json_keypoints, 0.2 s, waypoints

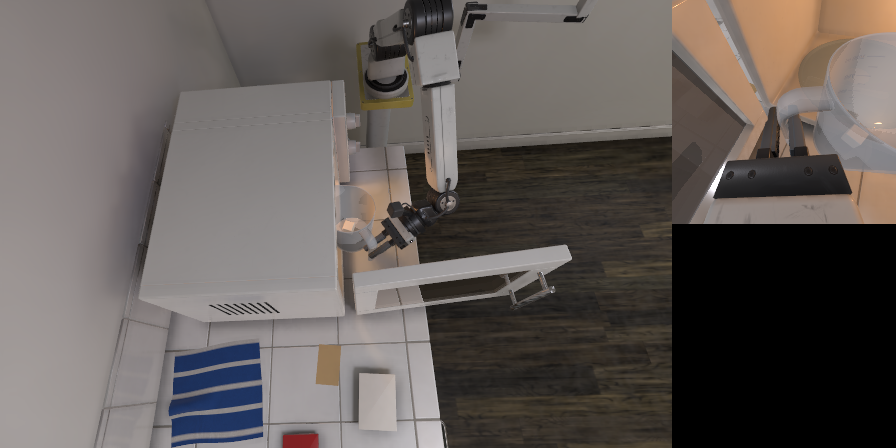R 673 -84 168, 45 -83 -33, -88 -48 1, 10. Camera 932 -120 898, -41 -5 -91, 3 100 -7
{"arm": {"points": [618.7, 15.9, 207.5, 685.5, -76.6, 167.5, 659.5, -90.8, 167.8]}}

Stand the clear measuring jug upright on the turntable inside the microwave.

{"arm": {"points": [616.1, -83.9, 207.5, 678.6, -178.8, 167.5, 660.4, -188.6, 167.8]}}
